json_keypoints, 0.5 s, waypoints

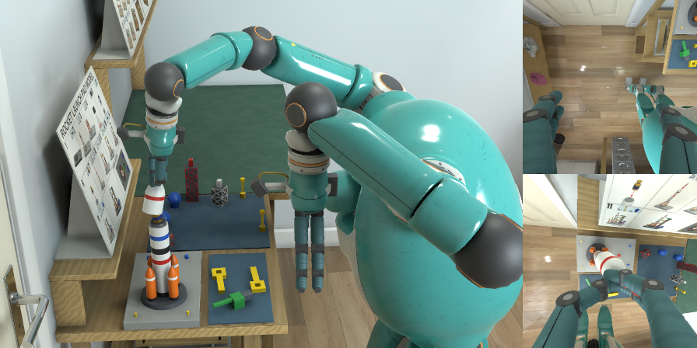R 530 23 305, 13 -19 -97, 15 -97 21, 0, tips 0 3 140, 12 0 140, -12 20 147. L 259 391 369, 0 0 -100, 0 -100 0, 126, tips 0 75 145, 12 -74 147, -12 -74 147. Base. Camera 338 1277 941, -1 -90 -44, -100 1 0
{"right": {"points": [514.6, 45.9, 422.1, 528.8, 32.3, 303.3, 531.7, 13.0, 307.5], "thumb": [0.0, 2.5, 139.8], "index": [11.5, -0.4, 140.5], "middle": [-11.5, 19.6, 147.1]}, "left": {"points": [259.2, 390.5, 488.8, 259.4, 317.7, 368.6, 259.3, 463.8, 369.0], "thumb": [0.0, 75.1, 145.4], "index": [11.5, -74.0, 146.6], "middle": [-11.5, -74.0, 146.6]}, "base": [0.0, 0.0, 0.000]}

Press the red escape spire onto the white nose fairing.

{"right": {"points": [514.4, 45.4, 432.8, 528.6, 31.9, 314.0, 531.6, 12.6, 318.2], "thumb": [0.0, 4.7, 139.6], "index": [11.5, -5.5, 137.3], "middle": [-12.5, 14.5, 145.6]}, "left": {"points": [259.1, 390.2, 488.5, 259.3, 317.5, 368.3, 259.2, 463.6, 368.7]}, "base": [-0.1, -0.1, 0.000]}
